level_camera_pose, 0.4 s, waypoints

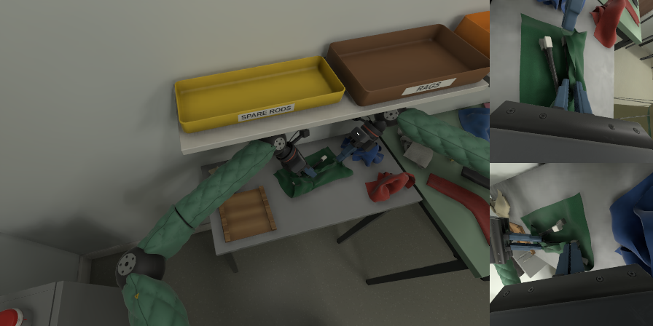R 330 709 453, -56 77 -32, 71 64 29, 2. L 215 710 397, 70 70 -14, 19 -37 -91, 12. Base. Camera 748, -2 85 52, 100 3 0
R582677363444577468571564529002 L554678349570570486519463409012 B500500500

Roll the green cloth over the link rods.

R582677363444577468571564529000 L553677350569571487520464409016
